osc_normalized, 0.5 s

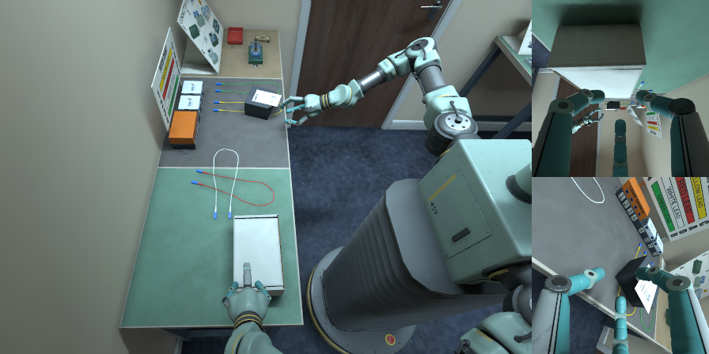R 426 -588 948, 86 -15 -49, 7 -91 40, 52, tips 0 -34 146, 29 17 147, -29 17 147. L 588 90 996, 3 -74 -67, 87 35 -34, 52, tips 0 34 147, 29 -17 147, -30 -17 147. Base. Camera 577 277 1774, -5 -55 -83, -100 3 4

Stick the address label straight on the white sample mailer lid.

[-0.072, -0.429, -0.031, -0.101, -0.202, -0.173, 0.27, 0.000, 0.000, 0.000, 0.000, 0.000, 0.000, 0.000, 0.000, 0.000, 0.000, 0.000, 0.000, 0.000, 0.000, 0.000, 0.27, 0.000, 0.000, 0.000, 0.000, 0.000, 0.000, 0.000, 0.000, 0.000, 0.000, 0.000, 0.000]
